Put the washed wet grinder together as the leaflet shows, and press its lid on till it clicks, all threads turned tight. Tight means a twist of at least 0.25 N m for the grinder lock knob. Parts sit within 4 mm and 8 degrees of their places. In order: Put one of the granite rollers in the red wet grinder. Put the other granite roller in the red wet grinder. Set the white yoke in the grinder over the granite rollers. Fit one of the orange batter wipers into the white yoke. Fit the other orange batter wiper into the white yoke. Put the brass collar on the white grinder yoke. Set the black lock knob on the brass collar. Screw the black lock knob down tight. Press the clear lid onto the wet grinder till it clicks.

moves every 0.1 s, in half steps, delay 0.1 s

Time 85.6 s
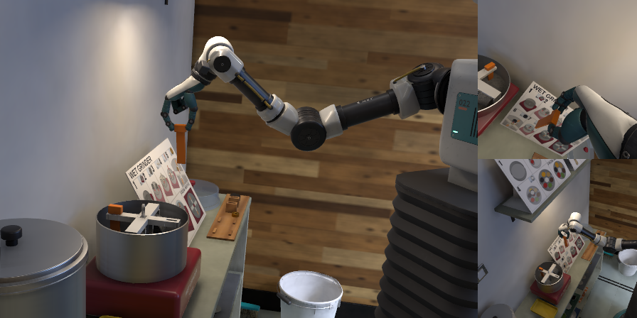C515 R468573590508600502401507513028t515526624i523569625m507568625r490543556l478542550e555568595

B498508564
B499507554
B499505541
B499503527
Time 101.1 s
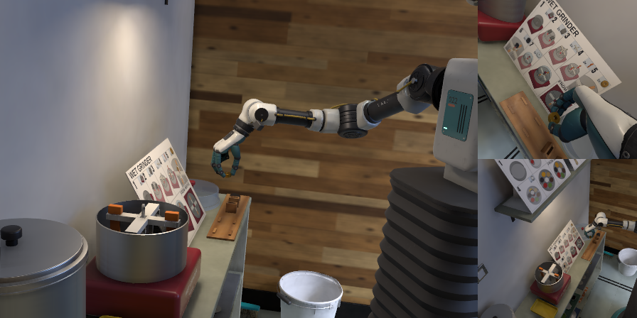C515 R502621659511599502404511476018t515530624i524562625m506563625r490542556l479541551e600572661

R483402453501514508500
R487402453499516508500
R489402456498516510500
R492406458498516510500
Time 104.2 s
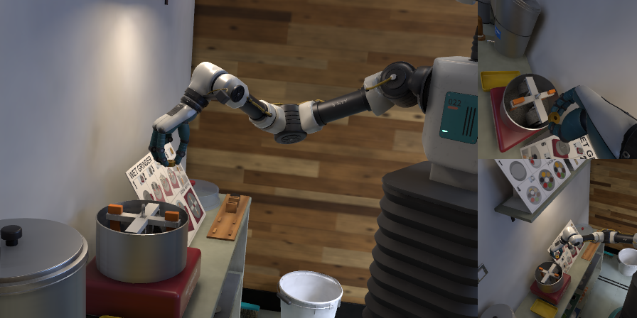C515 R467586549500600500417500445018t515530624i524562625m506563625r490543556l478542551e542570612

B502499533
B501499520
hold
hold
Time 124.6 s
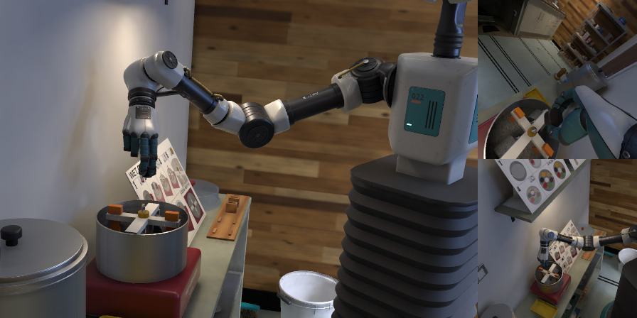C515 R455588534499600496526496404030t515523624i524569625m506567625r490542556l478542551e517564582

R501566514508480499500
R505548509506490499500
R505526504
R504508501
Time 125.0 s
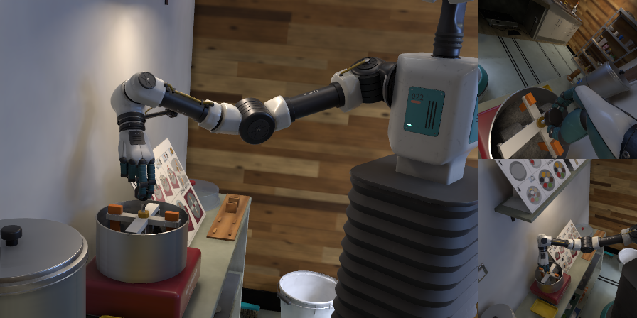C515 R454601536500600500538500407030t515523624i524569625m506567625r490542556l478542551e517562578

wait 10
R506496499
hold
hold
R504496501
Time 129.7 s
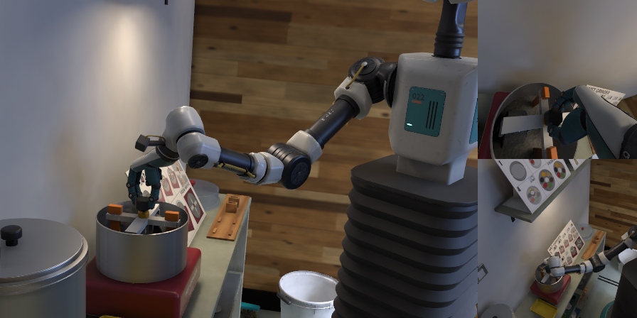C515 R455607537500600500437500578028t515524624i525568625m506566625r490543556l478542551e538581558

R507498498500568500500
R506498499500540500500
hold
Rt503528491
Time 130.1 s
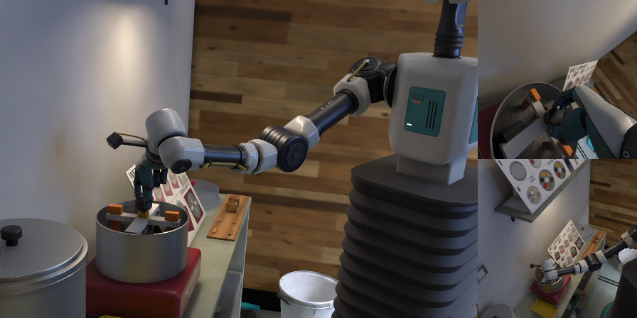C515 R456607537500600500466500594028t515524624i525569625m506566625r490543556l478542551e534572552

hold
Rt502522494i497487497m499490497
Rt501509498i499495499m500496499
R504498501500498500500t500499500i500501500m500501500
R504500501500492500500t500497500i500503500m501503500
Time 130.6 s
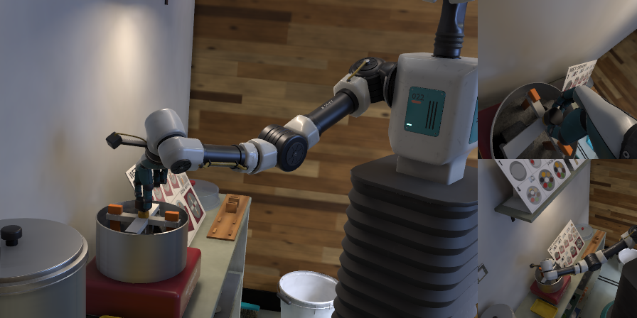C515 R456607537500600500465500594030t516523624i525570626m506567626r490543556l478542551e534572552

R504500501500484500500t500495500i500504500m500505500
R502498501500458500500t500492500i500508500m500510500r500499504l500500502
R500494503500428500500t500495500i499506500l500499503
R501496506500406500500i499502500m500504500r500497505
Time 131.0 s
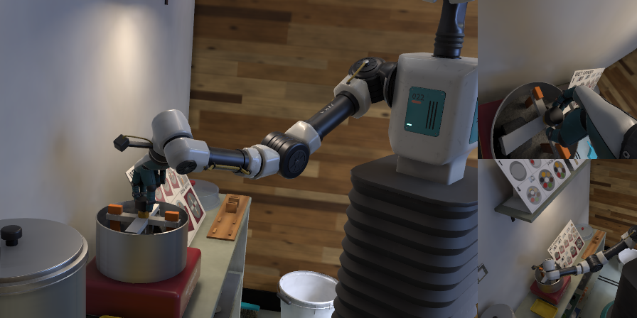C515 R456607537500600500440500580046t515516624i525578626m506576626r490542559l478541553e538581557

R502496504500394500500r500498504l501498505
R500496503500388500500r500498503
R499494502500384500500t500501500r500500502l500500503
R498496499500384500500r500500502l500500502
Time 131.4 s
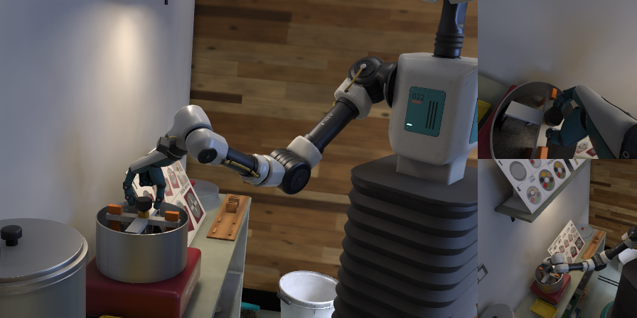C515 R455607538500600500403500524046t515516624i524577626m506577626r490539563l479539558e541591569

R500496497499384502500
R500496497497382500500r500500502
R500494497498382499500r500501501
R500494497498386499500
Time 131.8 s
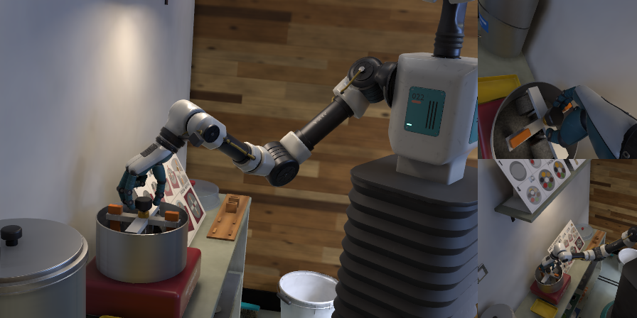C515 R455607537500600501424501436045t515517624i524577626m506577626r490540566l479539559e534591593

R500494497498392499500
R500494497498398499500
R500494497497406497500
R501496498498410499500
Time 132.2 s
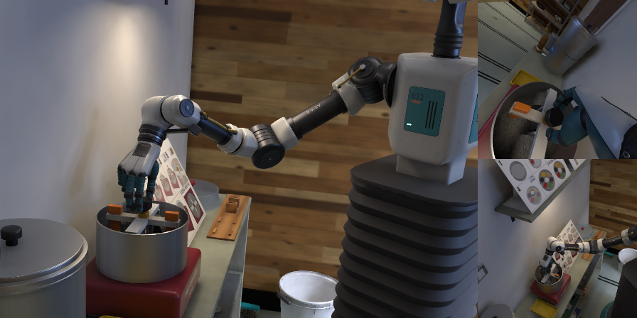C515 R454607536499600501478501402045t515517624i524577626m506577626r490540566l479539559e527582595

R504496498498418499500
R505494497500432500500
R507494498500450500500
R507494501500474500500
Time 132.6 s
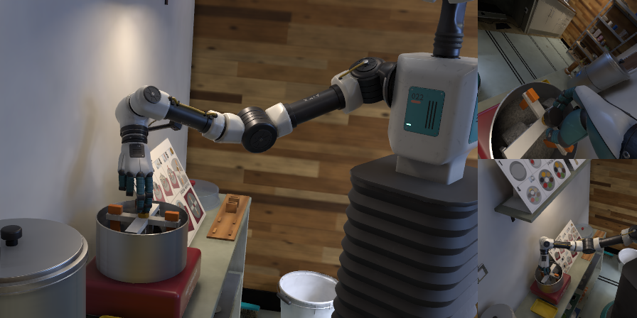C515 R454607536500600500535500406045t515517624i524577626m506577626r490540566l479539559e518565579

hold
hold
hold
Rt500510500i500488500m500489500
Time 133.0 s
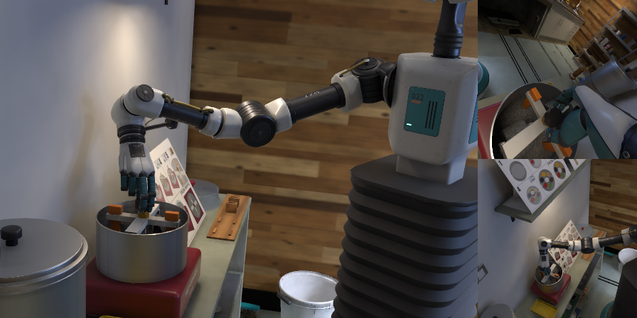C515 R454607536500600500538500407045t515517624i524577626m506577626r490540566l479539559e518564578

R504496498500502500500t500505499i500497499m500497499
Rt501515497i499492498m500492497r500500498l500500498
R504496501500504500500t500501500i500497500m500498500r499500500l500500501
R504496501500508500500t501513498i499491499m500492499r500500499l500500499
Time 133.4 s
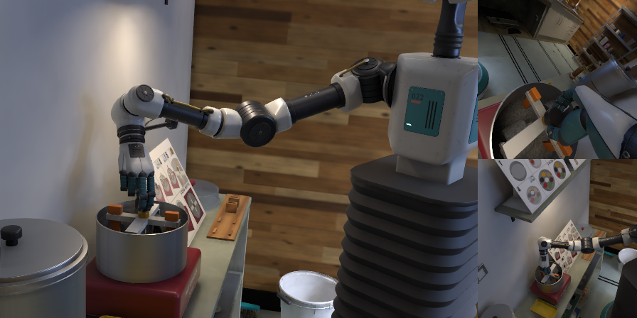C515 R454607536500600500536500407032t515523624i524570625m506569624r490540565l478539558e518564579

R506496499502516501500t502525493i498485497m500488497r500500497l501500498
R504496501502536501500t503532488i498482494m499486494
R503496503499556502500i498483495r500500497l501501498
R503496503499566502500t505534488i498482495m499486495r500500497l500500498
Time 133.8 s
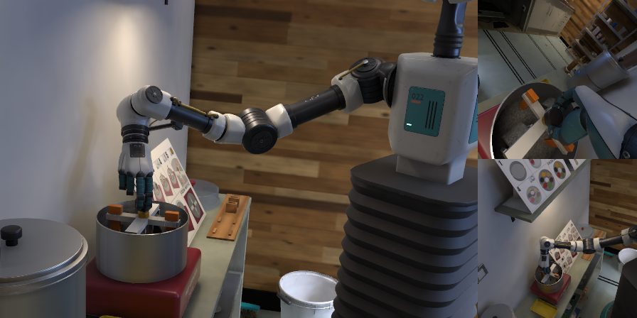C515 R454607536500600501513501401028t514524624i525568625m505565624r490540562l479540556e521573586

R503496503500576500500i497481494l500500498
R504496501500590500500t506533488r500500497l500500498
R506496502500600500500t506529490i497483495m500488495l500501498
R506496502500606500500t506526492i497484496m501490496r500501497l500501498
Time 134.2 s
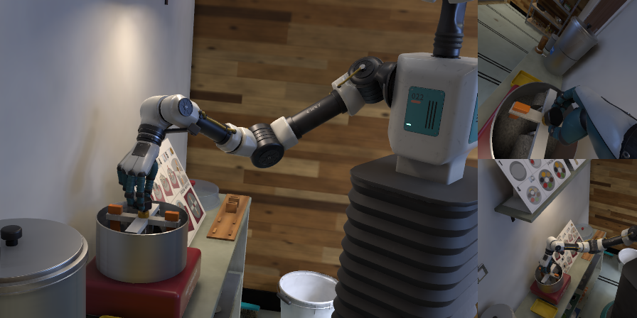C515 R454607537500600500454500411027t513525624i525568626m505565625r490540559l479540553e529585597

R506496502500610500500t506523493i497486496m501491496l500501498
R507496501500614500500t506521494m500492497
R507496501500616500500t505520495i497487496r499501499l500501499
R507496501503618500500t505521494i498486496
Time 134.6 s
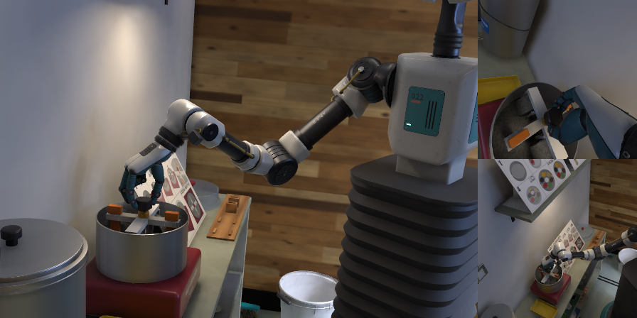C515 R454607537500600499404500471028t515524624i524569626m506565625r490541557l478541551e538594586

R508496499503618500500t505523494i498485496r500502499
R508496499503618500500t504526492i498484495m500491496
R507496498501618498500t504527492i497483495m500490496
R507496498501612498500
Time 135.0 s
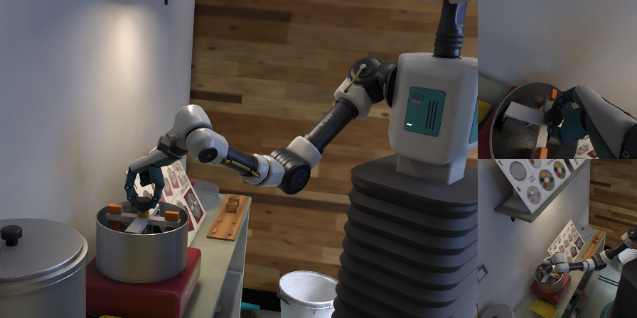C515 R455607537500600499414500552028t515524624i524568626m505565624r490543556l478542551e540589565

R507496498501604498500
R507496498501586498500
R505494497503564497500
R506494499503536497500
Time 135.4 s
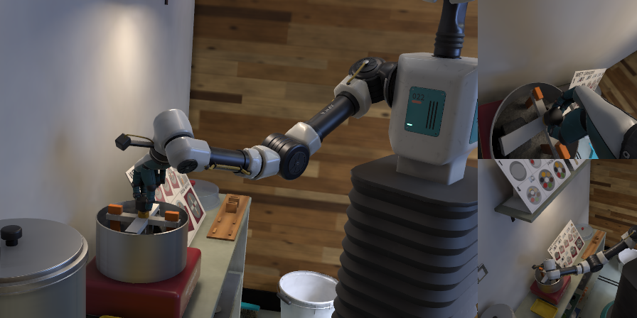C515 R456607537499600500460500592028t515524624i524568626m505565624r490543556l478542551e535574553

R506494499
R506494499500502500500t505525492
hold
Rt503519495i498488497m500493498
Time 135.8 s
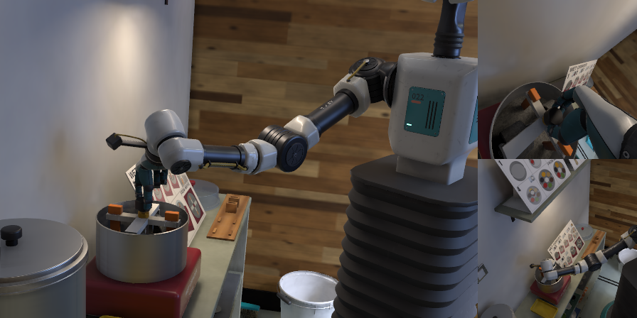C515 R456607537500600500466500594028t516524624i524569626m505565625r490543556l478542551e534572552

Rt501507499i499496499m500498499
R503496500500498500500t499499500i500501500m500501500
R503496500500492500500t499497500i500503500m500503500
R504496501500482500500t500495500i500504500m500505500
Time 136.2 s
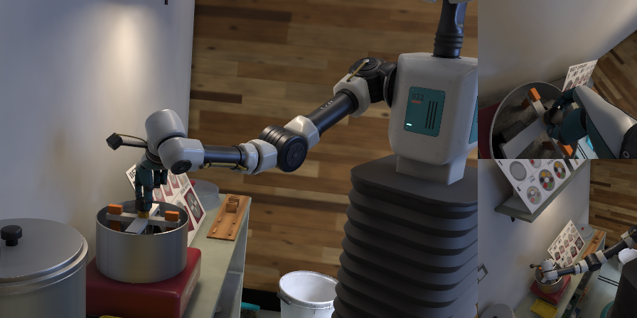C515 R456607537500600500463500593032t515522624i524571626m505567625r490543556l478542551e535573552

R502498501500454500500t500492500i500507499m500510500r500498504l501498502
R500498503500426500500t500495500m501509500r500499504l500499503
R501498506500406500500t500498500i500503500m501505500r500498507l500498505
R502496504500394500500
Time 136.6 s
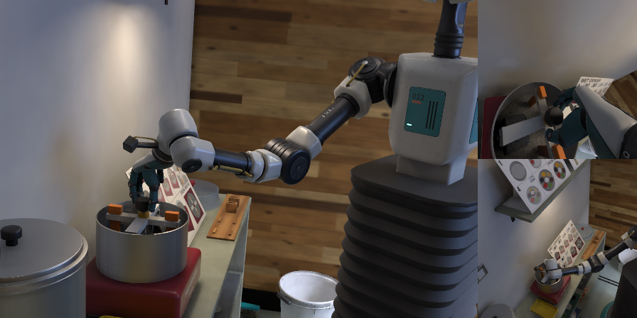C515 R455607537500600500426500567047t515516624i524578625m506577625r490541561l478540554e539585561

R500496503500386500500i500499500r499500503l500500502
R500496500500384500500r500500502l501500502
R498496499499382502500r500500502
R500496497499382502500l500500502
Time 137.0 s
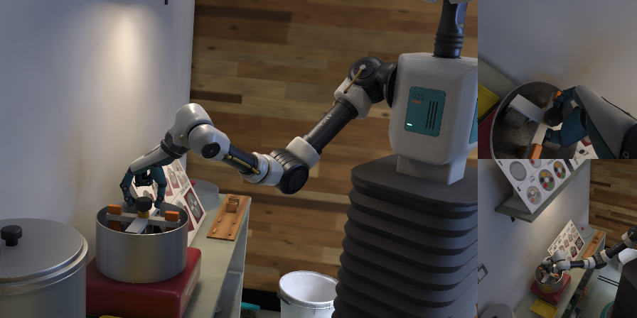C515 R455607537500600501400500502046t515516624i524577625m506577625r490541564l479540557e540593574

R500496497498382499500r500500501l500500502
R500496497498382499500
R500494497498386499500
R500494497498392499500
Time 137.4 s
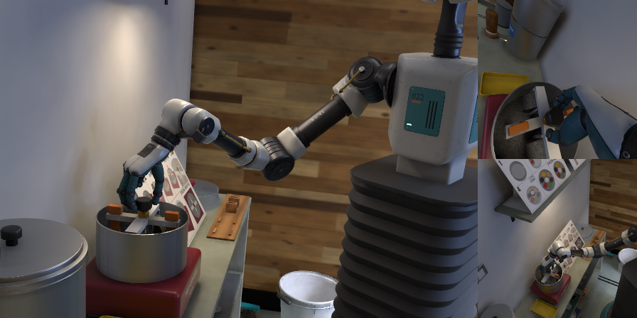C515 R454607537500600501439501421046t515516624i524577625m506577625r490541566l479540560e531588596

R501494498498398499500
R501496498497406497500
R501496498498410499500
R503494497498420499500
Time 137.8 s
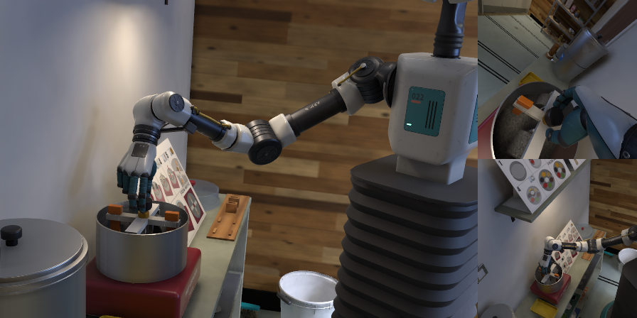C515 R454608536500600501503501400046t515516624i524577625m506577625r490541566l479540560e522576589

R505494497500432500500
R507494498500452500500
hold
R506494502500494500500
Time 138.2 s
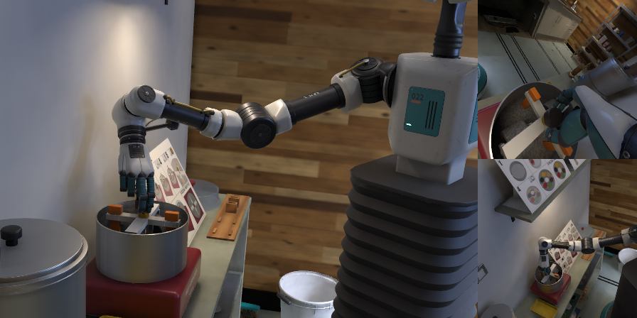C515 R454607536500600500538500407046t515516624i524577625m506577625r490541566l479540560e518564578

hold
hold
Rt500512500i500488500m500489500
Rt500505500i499498500m500498500
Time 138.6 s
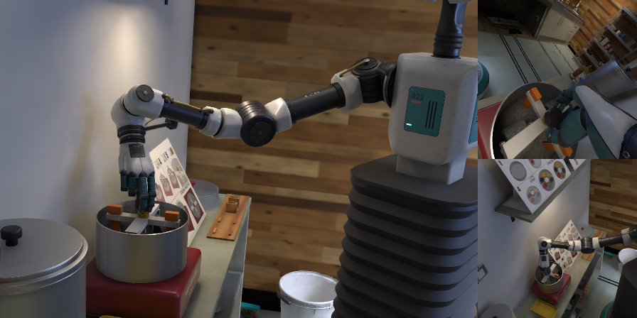C515 R454607536500600500538500407040t515519625i524574625m506574625r490541566l479540560e518564578

R506496499500502500500t501516497i499493499m500493498r500500498l500500498
R506496499500504500500t500499500i500499500m500495500r500500501l500499500
R506496499500508500500i500501500m500496501r500500501
R504496498500516500500t500503500i500499500m500501501
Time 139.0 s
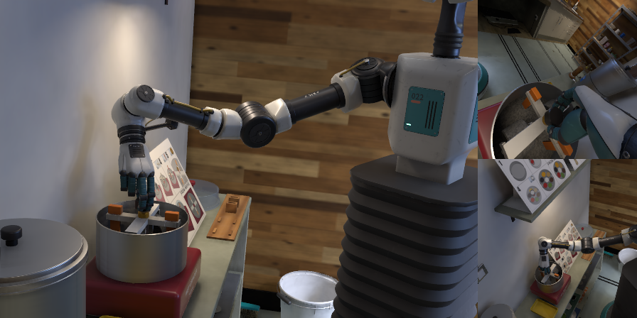C515 R454607536500600500535500406033t515521625i524571625m506568625r490540566l478539559e518565579

R503496503502536501500t502519496i499493499m500497498r500500498l501501499
R503496503499556502500t503530491i499486497m499490495r500500497l501501497
R506496502499566502500t504533487i498484495m499487494r500500497
R504496501499576502500t505531488i498483495r500500497l501500497
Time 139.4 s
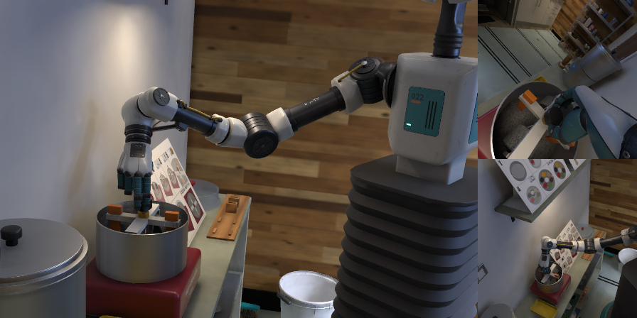C515 R454607537500600500501500400028t513526624i524570625m506567624r490540563l479540557e523576590

R504496501500590500500t507532488i497481494m500486495r500500497
R506494499500600500500r500500497l500500498
R506494499500606500500r500500497l500500498
R506496499499612502500t507531489i498482495m500487496l500500498
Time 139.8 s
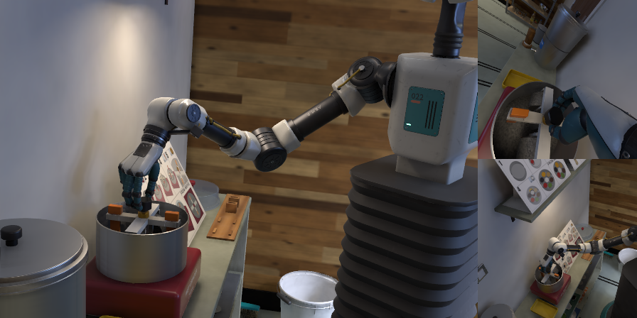C515 R454607537501600500438501421027t513526624i524569625m506566624r490540560l479540554e531588596

R507496501499616502500t507530490i498483495m500488496r500501497l500501498
R507496501502616501500t507528490i498484495m500489496l500501498
R506496499503616500500t506526492i497484496m500490496
R507496498503618500500t506525492i498485496r499501499l500501499
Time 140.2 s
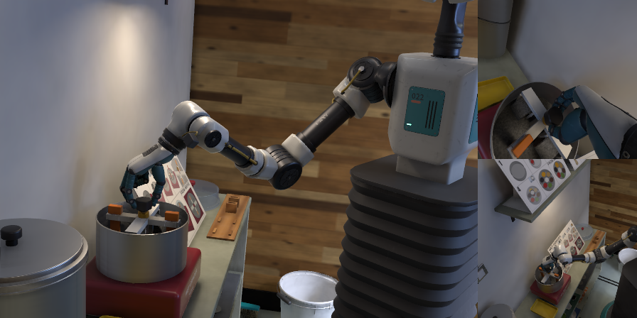C515 R455607538500600499400500492028t514525624i524569625m506566624r490541557l479541552e539594580

R507496498503618500500m500491497
R507496498501616498500t505524493r499501499
R505494497501612498500i497486496r500502499
R505494497503604500500
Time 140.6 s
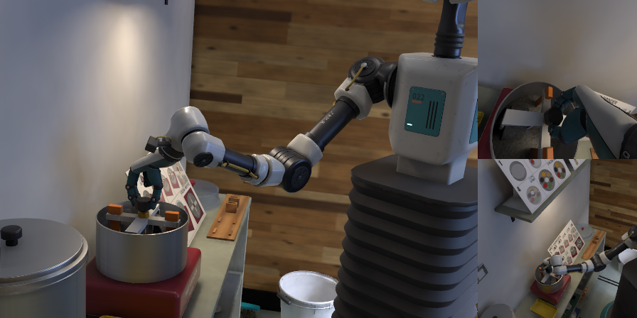C515 R456607537500600499426501567028t514525624i524569625m506566624r490542556l478541551e539585561

R505494497503586500500m499492497
R504494498503564500500t506526492i498485496m499491497
R504494501501536498500t506528490i498484495m500490496
R504494501t506529490i498483495m500489496
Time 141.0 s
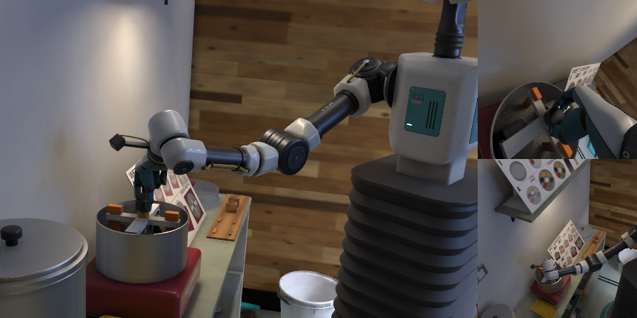C515 R456607537500600500463500593028t514525624i523570625m506566624r490543556l478541551e535574553

Rt506530490
Rt506531489i498482495m500489496
hold
Rt505530489
Rt502516496i498491498m500495498
Rt499500500i499500500m499500500
R503496500500496500500t500498500i500502500m500502500
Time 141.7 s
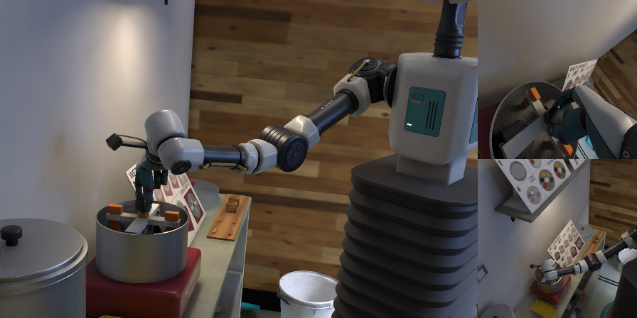C515 R456607537500600500465500594029t515524624i524570626m506567625r490543556l478541551e534572552

R503496500500490500500t500496500i500504500m500504500
R502496501500470500500t501492500i500508500m500509500r500499502l500499502
R502496501500438500500m500509501r500498505l500499504
R502498504500414500500t500496500i500502500m500505501r500499504l500499503
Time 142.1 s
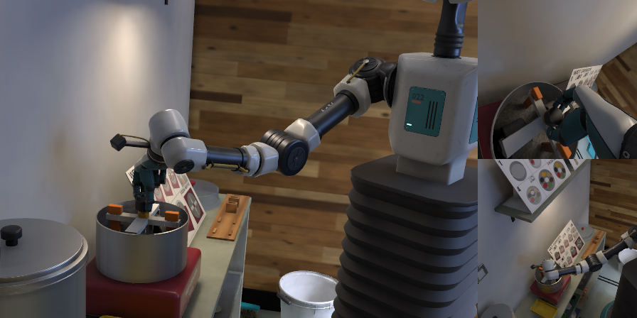C515 R456607537501600500445500584045t515517625i524578626m506575625r490542558l478541553e537579556

R502498504499398502500r500497504l501499505
R500496503499390502500t500501500r500498504
R500496503500384500500l501499504
R500496500500382500500r500500502l500500502
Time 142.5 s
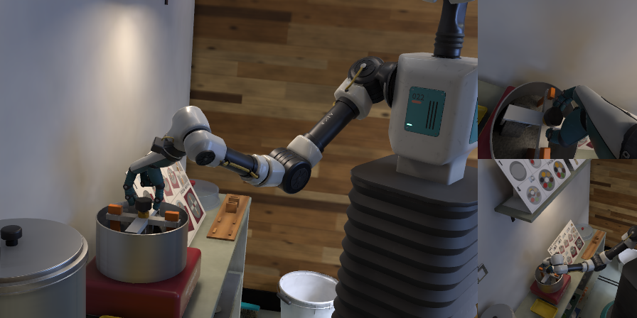C515 R455607538500600500403500522045t515517625i524577626m506576626r490540564l479539558e541592572

R500496497500382500500r500500502
R500496497499384502500
R500496497498384499500
R500496497498384499500r500501501
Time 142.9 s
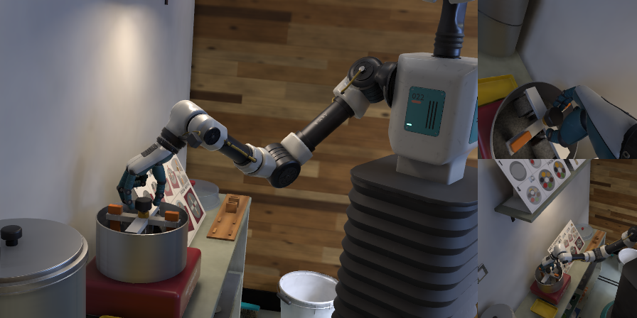C515 R455608537500600502418501442045t515517625i524577626m506576626r490540565l478539559e535592592

R500496497497390497500
R500496497497396497500
R503494497498402499500
R503494497498410499500
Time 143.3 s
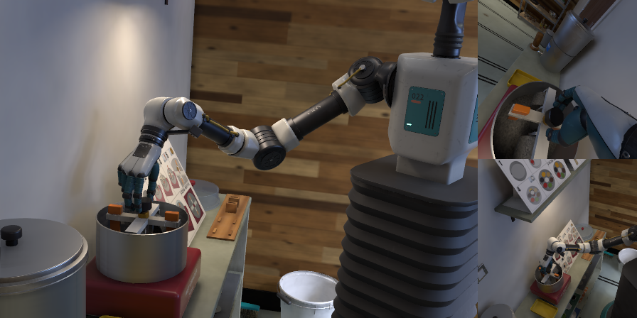C515 R454608537500600501480501402045t515517625i524577626m506576626r490540566l478539559e525581594

R504496498498414499500
R504496498498426499500
R504494498500442500500
R507494498500466500500
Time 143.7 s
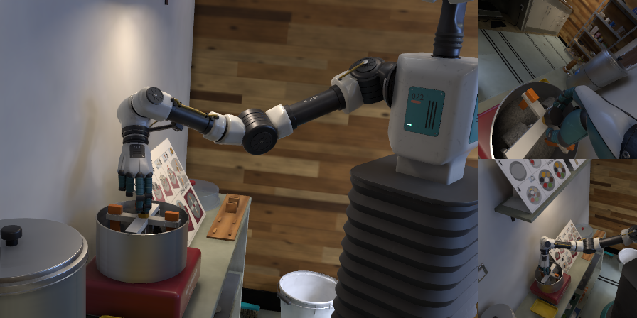C515 R454608536500600500532500405045t515517625i524577626m506576626r490540566l478539559e519566580

hold
hold
hold
Rt500506500i500493500m500493500
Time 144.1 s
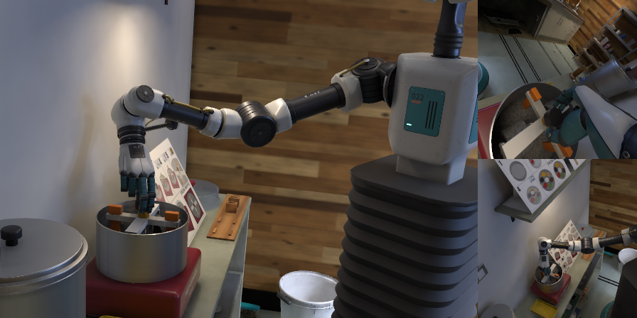C515 R454607536500600500538500407045t515517625i524577626m506576626r490540566l478539559e518564578

Rt500503499i500498499m500498499
Rt501514498i499493499m500493498r500500498l500500499
R504494501500504500500t500504500i500495500m500495500r500499500l501500500
R504494501500508500500t500498501i500496501m500496501r500500501
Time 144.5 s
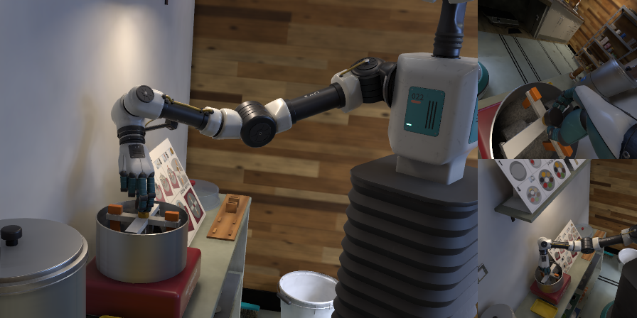C515 R454607536500600500537500407032t515523624i523570625m506569624r490540565l479539559e518564579

R506496499499516502500i500501500m500497501r500500501
R504496501499536502500t501511498i499496499m500497499r500500499
R503496503500556500500t502525493i499489497m500492496r500500497l500500498
R505496504500566500500t504535487i498483495m500487493
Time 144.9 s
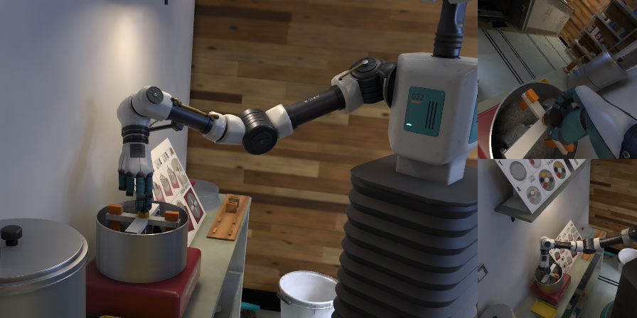C515 R454607536500600500514500401030t514523624i524569625m506567625r490540565l479539559e521573587

R506496502500576500500t504529491i498485496m500488495r500500497l500500497
R506496502500590500500t505530490i498484495m499487495r500500497
R506496502500600500500t506531489i498483495r500500497l501500498
R506496502500606500500r500500497l501501498
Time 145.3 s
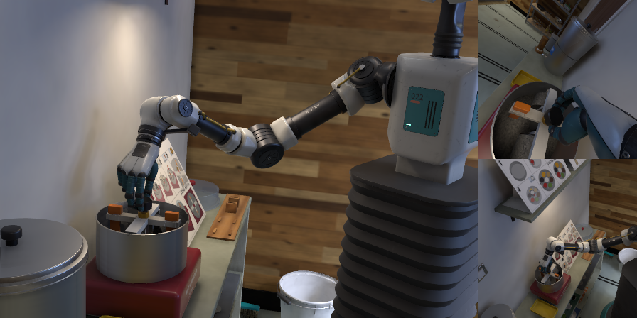C515 R454608537500600500454501411028t513525624i524569625m505567624r490540561l479539556e529585597

R506496502500610500500m500486494r500500497l500501498
R507496501502614501500
R507496501502616501500r500501498l500500498
R507494501502618501500
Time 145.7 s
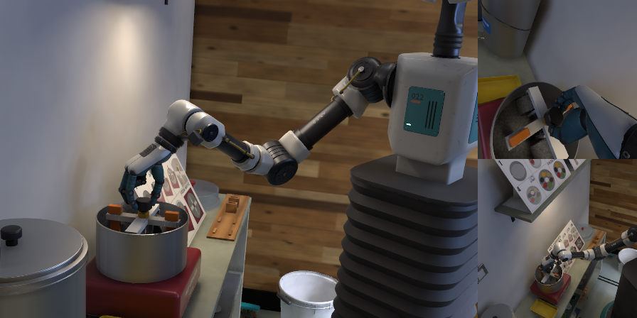C515 R455608537500600499404500471028t513525624i524569625m505566624r491540558l479540553e538594586

R506494499503618500500t506529490m500487495r499501498l500501498
R507494498503618500500
R507494498503616500500
R507494498503612500500t505529490m500488495r500502499
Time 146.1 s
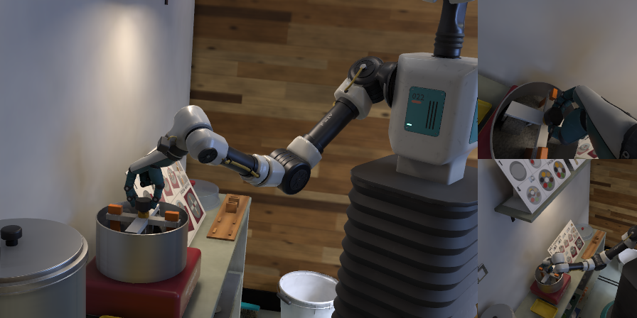C515 R455608537500600499414500551028t514525624i524569625m506566624r490541557l478541551e540589565

R505494497503608500500
R505494497503588500500t505528490i498484495
R506494499501564498500
R506494499501536498500
